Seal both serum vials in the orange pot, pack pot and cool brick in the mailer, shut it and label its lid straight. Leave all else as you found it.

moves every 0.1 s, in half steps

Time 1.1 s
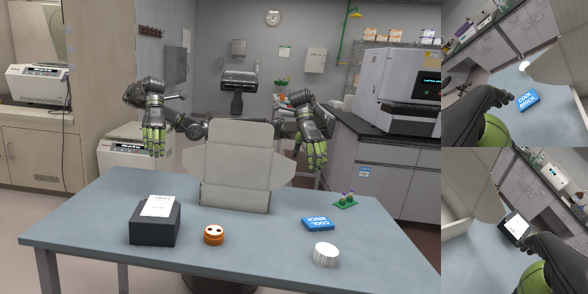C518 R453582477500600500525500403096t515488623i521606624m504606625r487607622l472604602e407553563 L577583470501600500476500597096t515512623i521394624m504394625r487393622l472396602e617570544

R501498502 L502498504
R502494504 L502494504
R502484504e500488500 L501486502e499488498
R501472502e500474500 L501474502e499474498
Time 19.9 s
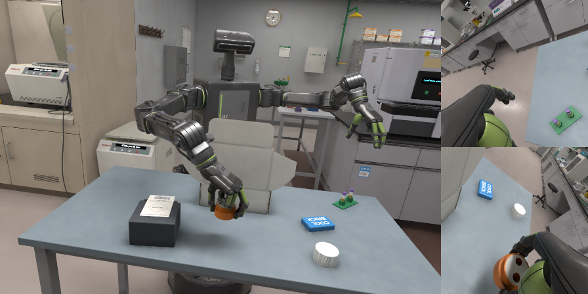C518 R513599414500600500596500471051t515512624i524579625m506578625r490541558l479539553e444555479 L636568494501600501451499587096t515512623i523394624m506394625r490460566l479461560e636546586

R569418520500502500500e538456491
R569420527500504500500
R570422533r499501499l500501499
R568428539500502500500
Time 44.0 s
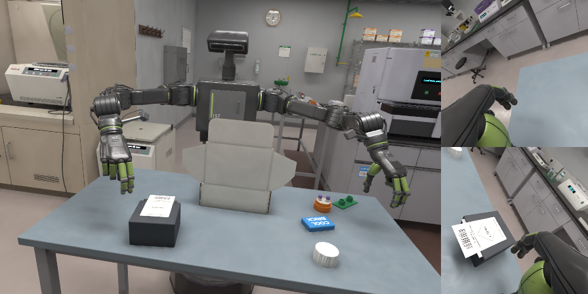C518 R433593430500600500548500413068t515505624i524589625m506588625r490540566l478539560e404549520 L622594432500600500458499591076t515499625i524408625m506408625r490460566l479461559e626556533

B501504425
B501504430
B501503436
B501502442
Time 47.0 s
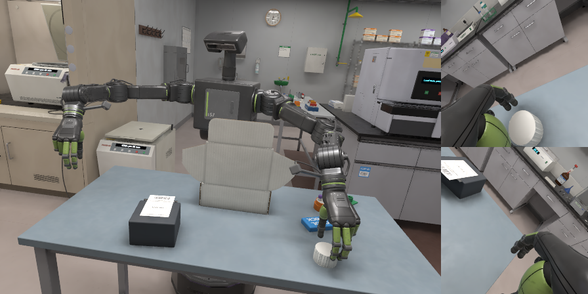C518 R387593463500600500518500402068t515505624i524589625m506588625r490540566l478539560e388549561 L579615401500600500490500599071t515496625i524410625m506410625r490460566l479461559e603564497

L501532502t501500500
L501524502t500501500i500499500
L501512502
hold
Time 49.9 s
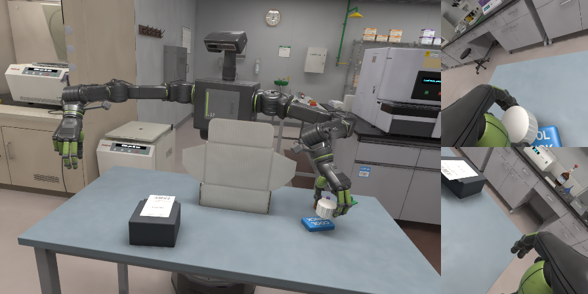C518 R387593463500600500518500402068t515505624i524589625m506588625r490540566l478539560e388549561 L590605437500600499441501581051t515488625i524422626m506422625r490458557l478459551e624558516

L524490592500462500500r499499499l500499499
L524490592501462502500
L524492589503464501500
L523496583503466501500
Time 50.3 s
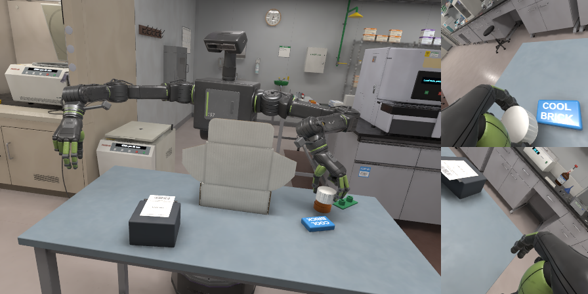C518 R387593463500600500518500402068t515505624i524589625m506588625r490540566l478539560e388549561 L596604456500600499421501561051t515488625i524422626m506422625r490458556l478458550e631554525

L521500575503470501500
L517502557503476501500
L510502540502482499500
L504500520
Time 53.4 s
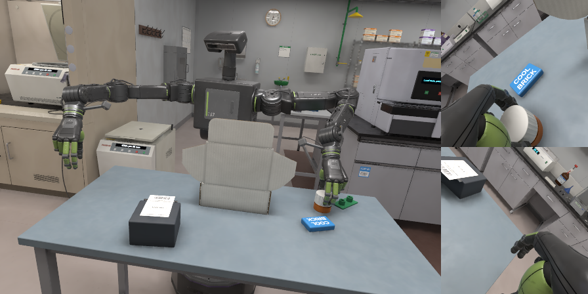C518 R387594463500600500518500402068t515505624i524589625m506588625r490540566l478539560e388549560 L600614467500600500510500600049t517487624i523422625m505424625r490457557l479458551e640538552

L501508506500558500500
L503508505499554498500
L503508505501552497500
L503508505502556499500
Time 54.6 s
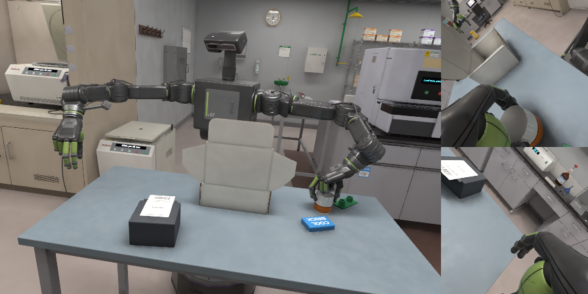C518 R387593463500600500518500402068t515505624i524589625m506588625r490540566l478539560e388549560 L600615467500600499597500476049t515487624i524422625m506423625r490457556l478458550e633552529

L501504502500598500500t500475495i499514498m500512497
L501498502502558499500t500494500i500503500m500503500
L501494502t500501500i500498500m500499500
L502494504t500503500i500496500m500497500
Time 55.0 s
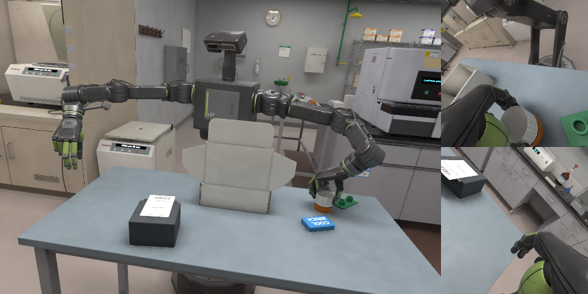C518 R387594462500600500518500402068t515505624i524589625m506588625r490540566l478539560e388549560 L600614467500600500576500436053t515489624i524421626m506422626r490457556l478458550e628556520

Lt500505500i500493500m500494500r500500501l500500501
Lt500510500i499489500m500487500r500502504l500502504
Lt500507500i499493500m500491500r500501503l501503504
Lt500502500r500502506l500501504
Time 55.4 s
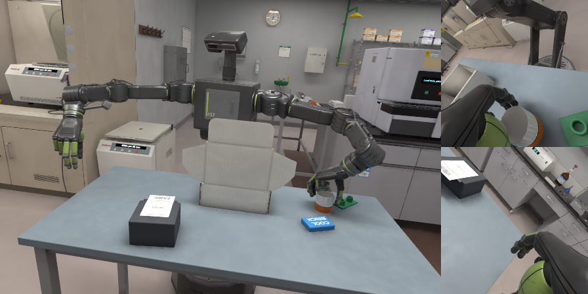C518 R387593463500600500518500402068t515505624i524589625m506588625r490540566l478539560e388549561 L600614467500600500576500435072t515498625i523411626m506410626r490459559l478460554e628556520

L498498501500486500500l500500502
L499498503500444500500m500501500r500500504l500500502
L502496504500408500500r500500502
L502496504498392501500r500500502l501500502
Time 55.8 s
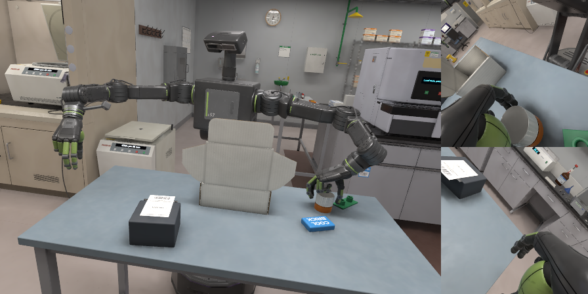C518 R387594462500600500518500402068t515505624i524589625m506588625r490540566l478539560e388549561 L600614467501600500595499468071t514497625i523411626m506411626r490459564l478460556e632553527

L501496502498388501500r500500502
L499496503501388502500t501499500l500500502
L498496501499394503500r500500501e522468579
L499498503498410501500
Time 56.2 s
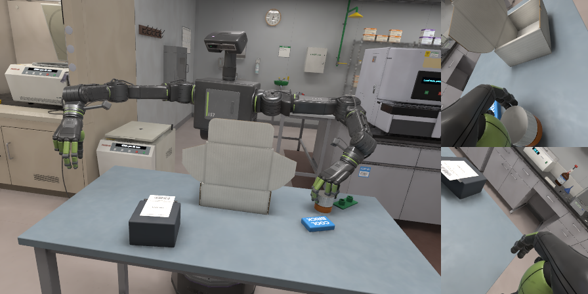C518 R387593463500600500518500402068t515505624i524589625m506588625r490540566l478539560e388549560 L600614467501600501592499540070t515496625i523411626m506411626r490460566l478460558e639545545

L499498503498424501500l501500501e504462537
L499498503501434502500
L499498503501440502500
L498498501498444501500e495462507
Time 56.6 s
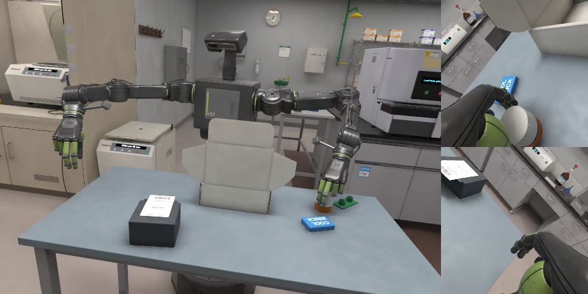C518 R387593463500600500518500402068t515505624i524589625m506588625r490540566l478539560e388549560 L600614467500600501557499582070t515496625i523411626m506411626r490460566l479461559e640537552

L499496503498448501500
L497498504501448502500
L500496500500444500500
L500498500500436500500
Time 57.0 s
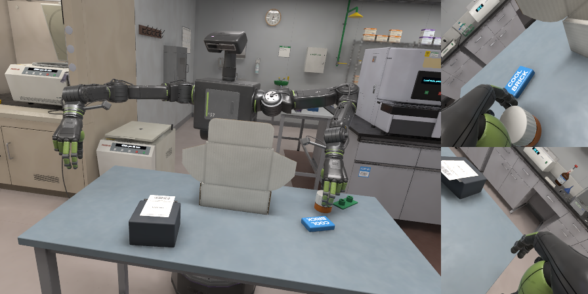C518 R387593463500600500518500402068t515505624i524589625m506588625r490540566l478539560e388549560 L600614467500600501515499599070t515496625i523411626m506411626r490460566l479460559e639534551

L500498500500430500500
L500498500500422500500
L500496500500406500500
L501498502500394500500
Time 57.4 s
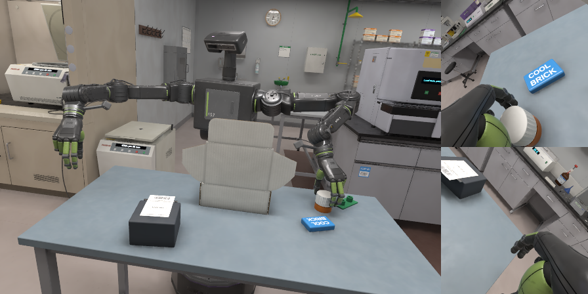C518 R387593463500600500518500402068t515505624i524589625m506588625r490540566l478539560e388549560 L600614467500600500456500590070t515496625i523411626m506411626r490460566l479460559e638542544

L499498503500390500500
L499498503500410500500
L497500504502452499500
hold
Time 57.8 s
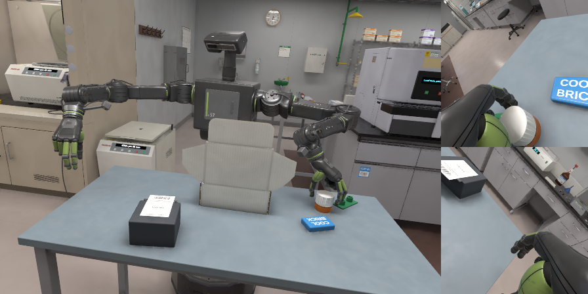C518 R387594462500600500518500402068t515505624i524589625m506588625r490540566l478539560e388549560 L600614467500600499412501548070t515496625i523411626m506411626r490460566l479460559e634554531

L500498504
Lt500496500i500504500m500505500
hold
Lt500496500i500504500m500505500
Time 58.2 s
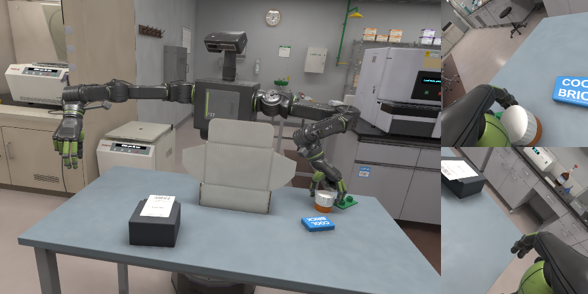C518 R387593463500600500518500402068t515505624i524589625m506588625r490540566l478539560e388549561 L600614467500600500412501547066t515494625i523413626m506414626r490460566l479460559e634554530

Lt500496500i500504500m500505500
Lt500496500i500505500m500505500
Lt500496500i501504500m500505500
Lt500496500i501505500m500506500
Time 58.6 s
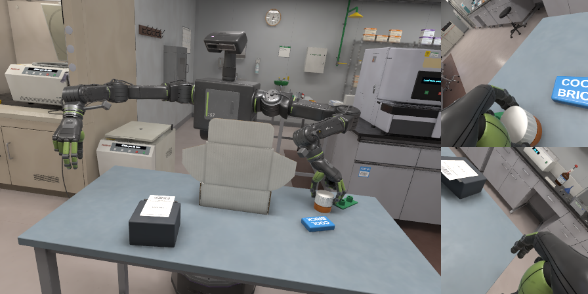C518 R387593463500600500518500402068t515505624i524589625m506588625r490540566l478539560e388549560 L600614467500600500412500547055t516489625i523419626m506420626r490460566l479460559e634554530

Lt499501500i500505500m500500499
Li500505500
Lt500494500i499502500m500504499
Lt502478497i499508499m500511498r500500498l500500498
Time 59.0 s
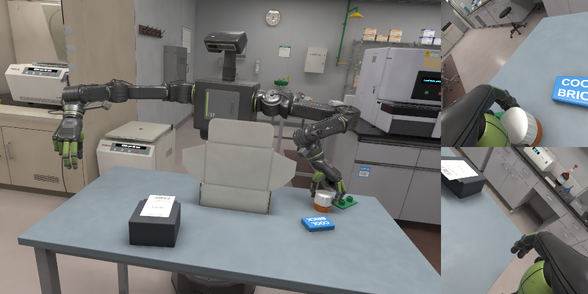C518 R387593463500600500518500402068t515505624i524589625m506588625r490540566l478539560e388549560 L600614467500600500412500547054t515490625i524422626m506421625r490460566l479460559e634554530

Lt503464492i498514497m499517496r500500497
L499502503t503461490i498518496m499518495r500500497l500500497
L499510503t503461490i498520496m500521494r500500497
L501512502500520500500m500521494r500500497l501499498
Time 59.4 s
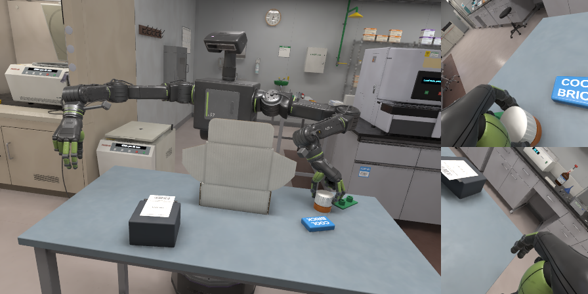C518 R387593463500600500518500402068t515505624i524589625m506588625r490540566l478539560e388549560 L600614467501600499412501547050t516487624i523423625m506422625r490460563l479460556e634554530

L501512502501564502500r500500497l501499498
L501512502500600500500i499519496r500500497l500499498
L501512502500612500500e519434578
L501512502502606499500t502461489m500519494r500499497l500500498
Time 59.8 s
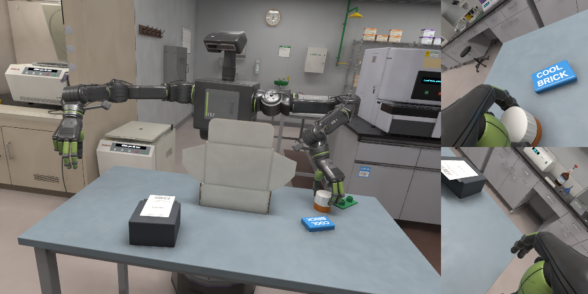C518 R387593463500600500518500402068t515505624i524589625m506588625r490540566l478539560e388549560 L600614467500600500456500590049t516488625i524424625m506423625r490460559l479459554e638542544

L502512504500588500500
L502512504500574500500i498518496l500499498
L502512504500568500500
L502510504500558500500r499499499l500499499
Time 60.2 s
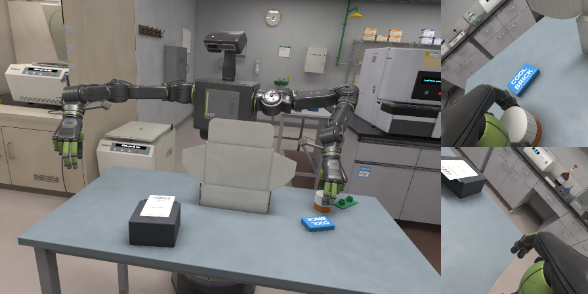C518 R387593463500600500518500402068t515505624i524589625m506588625r490540566l478539560e388549560 L600615467500600500508500600049t516487624i524424625m506423625r490459557l478459552e639534551

L504510503500550500500
L503510501500546500500
L505510502499546498500r500498499
L505510502499550498500e507534501
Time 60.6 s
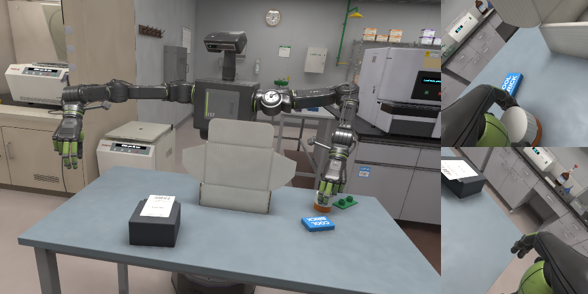C518 R387593463500600500518500402068t515505624i524589625m506588625r490540566l478539560e388549560 L600615467500600500548500588049t516488624i524424625m506423625r490458556l478458551e638533550

L505510502500558500500e507550492
L501508502500566500500e505556484
L501508502500572500500e499550469
L500508500500588500500
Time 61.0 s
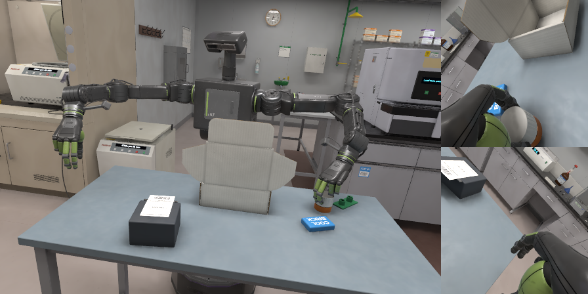C518 R387593463500600500518500402068t515505624i524589625m506588625r490540566l478539560e388549560 L600615467500600500583500556049t516487624i524424625m506423625r490457556l478458551e639544547

L500508500500602500500
L502508499500610500500
L500508500497612499500
L500508500499614498500
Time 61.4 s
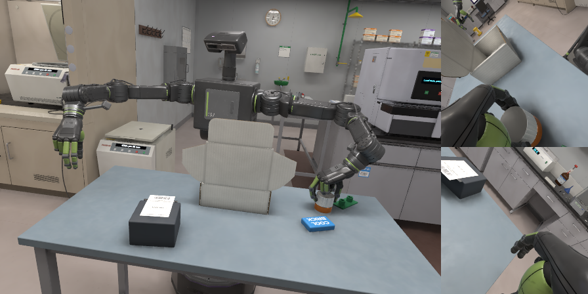C518 R387593463500600500518500402068t515505624i524589625m506588625r490540566l478539560e388549560 L600615467500600499598500480049t517488624i524424625m506423625r490457556l478458551e634552530

L500508500500606500500
L500506500500566500500e469512446
L499506503502524499500
Lt500461489
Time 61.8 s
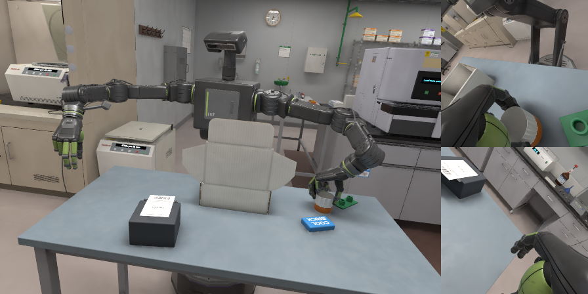C518 R387593462500600500518500402068t515505624i524589625m506588625r490540566l478539560e388549560 L600615467500600500577500436049t516488624i524424625m506423625r490457556l478458551e628555520

hold
L501506502500500500500
hold
hold
hold
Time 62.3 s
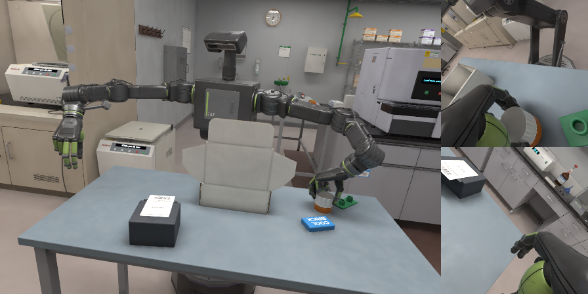C518 R387593463500600500518500402068t515505624i524589625m506588625r490540566l478539560e388549560 L600615467500600500577500436049t515487624i524424625m506423625r490457556l478458551e628555520

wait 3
Rt500498500i498502500m500495499
Rt500493501i496508501m499478490
Rt500487500i494512500m499463473
Rt500486498i493512498m500464460
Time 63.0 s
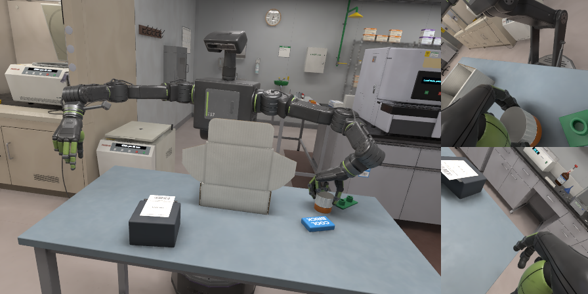C518 R387593463500600500518500402068t515495625i519600626m504556606r490540566l478539560e388549560 L600615467500600500577500436049t515487624i524424625m506423625r490457556l478458551e627555520

Ri495508498m502480462
hold
hold
Rm500499497
hold
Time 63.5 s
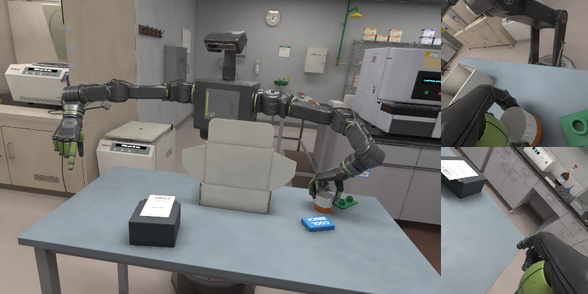C518 R387593463500600500518500402071t515488623i515605624m506544575r490540566l478539560e388549560 L600615467500600500577500436049t515487624i524424625m506423625r490457556l478458551e627555520

Rm500500499
hold
hold
Lt503461489
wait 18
L499478503t503464492i498516497m499518495
L497452504t502470494i498513497m500515496
L485434506500494500500t502475496i499511498m500513497
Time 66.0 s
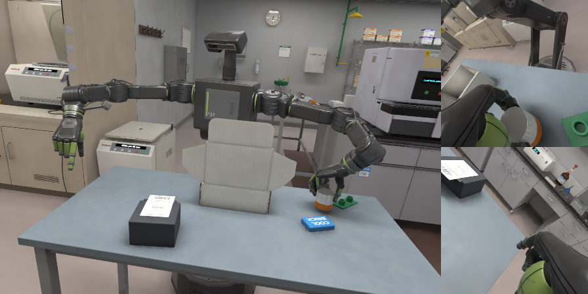C518 R387594462500600500518500402071t515488623i515605624m506544574r490540566l478539560e388549560 L600610467500600500576500436050t515488624i524424625m506423625r490457556l478458551e628554520

R503496505499500498500t501510502i500495502 L464430510500486500500t501478497i499509499m500512498
R526496511500502491500t500507502i500496501 L438438515500476500500t501480497i499508499m500511498
R552494518501506481500t500511502i500494502m500500499r500500499l501500499 L415450518500468500500t501481498m500510498
R576492523503510471500t500504500i500494500m499500500r500501500l501500500 L405454521500464500500t501482498i499507499
